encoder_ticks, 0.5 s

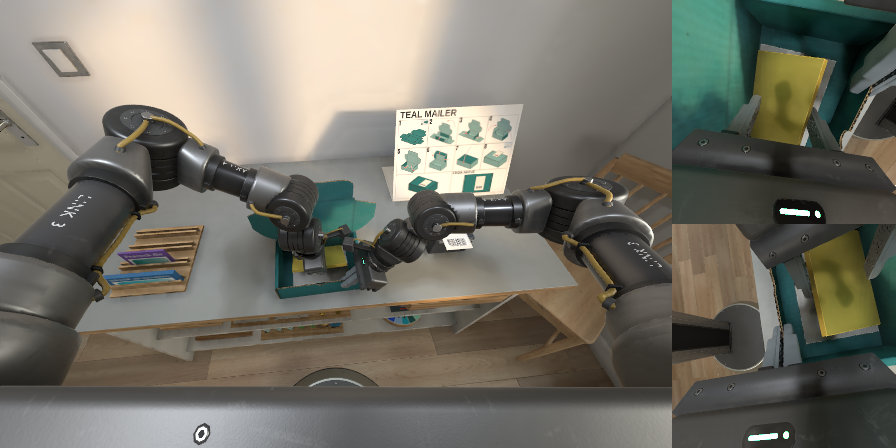R joints 71 28 -100 114 -46 -12 67, 394 -25 59, -7 54 -84, 99 14 1, 3. L joints 87 8 -115 110 -61 -27 105, 462 42 60, 26 -14 -95, -96 -13 -25, 62. Torso joints 775. Base. Head 0 53. Camera 124 0 663, 61 0 -80, 0 -100 0
2858,2363,915,3342,1519,1906,2811,3,3043,2144,738,3302,1357,1736,3237,62,775,0,0,2048,2049,2647

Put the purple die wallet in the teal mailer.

2853,2364,914,3337,1523,1907,2804,0,3063,2164,764,3311,1359,1850,3233,62,776,0,0,2048,2049,2647
